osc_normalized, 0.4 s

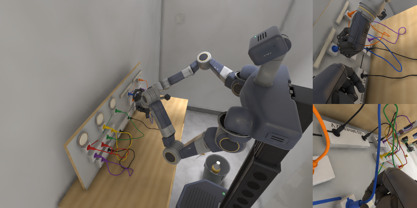R 706 -24 258, 89 43 16, -28 80 -53, 0, tips 17 36 106, 19 52 108, 6 45 62, -10 43 55, -22 42 51. L 534 89 236, 4 4 -100, -74 67 0, 11, tips 17 -29 106, 18 -66 108, 7 -43 74, -10 -41 66, -22 -40 59. Base. Camera 126 729 878, 37 -71 -59, -88 -48 2

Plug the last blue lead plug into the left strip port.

[0.031, 0.008, 0.003, 0.000, 0.000, 0.000, 1.00, 0.000, 0.016, -0.006, 0.001, -0.012, -0.006, 0.000, 0.000, 0.000, 0.000, 0.000, 0.000, 0.000, 0.000, 0.000, 0.000, 0.000, 0.000, 0.000, 0.000, 0.000, 0.77, 0.000, 0.000, 0.000, 0.000, 0.000, 0.000, 0.000, 0.000, 0.000, 0.000, 0.000, 0.000, 0.000, 0.000, 0.000, -0.002, -0.001, -0.001]
